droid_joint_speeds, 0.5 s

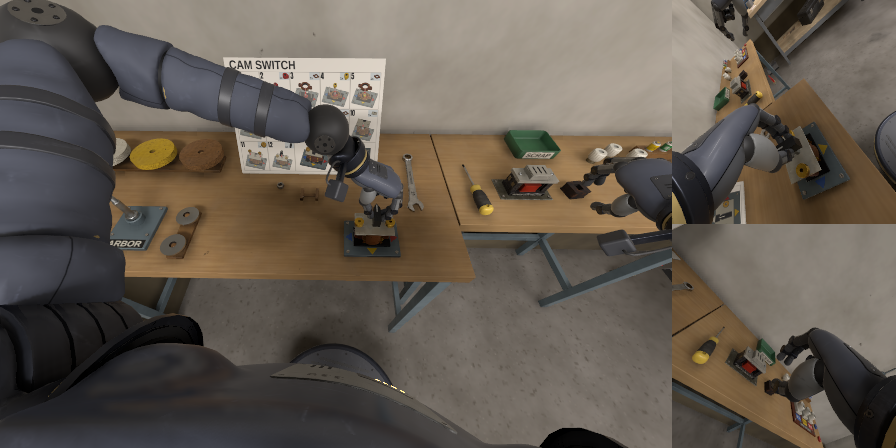R joints 101 94 -105 131 26 -41 50, 518 -381 1062, 54 -19 -82, 83 25 50, 30, tips 15 24 125, 24 69 125, 6 69 125, -10 40 66, -21 39 60. L joints 108 33 -116 115 99 -32 -1, 439 3 976, 0 -1 -100, -22 98 -1, 10, tips 14 -35 124, 23 -60 125, 6 -60 125, -10 -43 56, -22 -41 51. Torso joints 695. Head 14 56. Camera 119 17 1394, 54 13 -83, 24 -97 0

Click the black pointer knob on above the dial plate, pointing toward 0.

[0.00, 0.00, 0.00, 0.00, 0.00, 0.00, 0.00, 0.69, 0.000, 0.000, 0.000, 0.000, 0.000, 0.000, 0.000, 0.000, 0.000, 0.000, 0.000, 0.000, 0.000, 0.000, 0.000, -0.02, 0.00, -0.01, 0.00, -0.02, 0.01, 0.01, 1.00, 0.000, 0.000, 0.000, 0.000, 0.000, 0.000, 0.000, 0.000, 0.000, 0.000, 0.000, 0.000, 0.000, 0.000, 0.000, 0.000, 0.00, 0.00]
